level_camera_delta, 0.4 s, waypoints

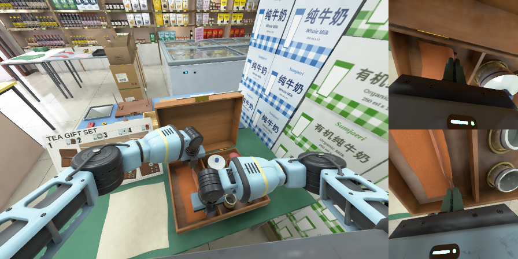R 46 585 172, 0 100 -1, 96 0 26, 3. L -10 585 367, -1 100 0, 96 1 27, 3. Base. Head -6 42. Camera 632, 0 67 74, 100 0 0

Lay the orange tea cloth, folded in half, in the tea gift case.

R508512502500500500513 L507513502500500500513 B500500500
